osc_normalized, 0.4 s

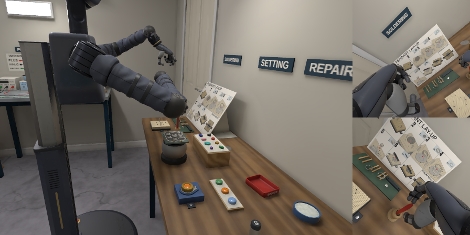R 510 -25 140, 0 0 -100, 100 0 0, 29, tips 15 25 124, 24 69 125, 6 69 125, -10 40 66, -21 39 59. L 529 200 373, 0 0 -100, -96 26 0, 19, tips 17 -23 106, 17 -70 107, 6 -43 74, -10 -40 66, -21 -39 60. Base. Camera 41 -1014 464, 40 86 -31, 91 -41 3

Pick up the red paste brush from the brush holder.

[0.001, 0.002, -0.102, 0.000, 0.000, 0.000, 0.39, 0.000, 0.000, 0.000, 0.000, 0.000, 0.000, 0.000, 0.000, 0.000, 0.000, 0.000, 0.000, 0.000, 0.000, 0.000, 0.000, 0.000, 0.000, 0.000, 0.000, 0.000, 0.62, 0.000, 0.000, 0.000, 0.000, 0.000, 0.000, 0.000, 0.000, 0.000, 0.000, 0.000, 0.000, 0.000, 0.000, 0.000, 0.000, 0.000, 0.000]
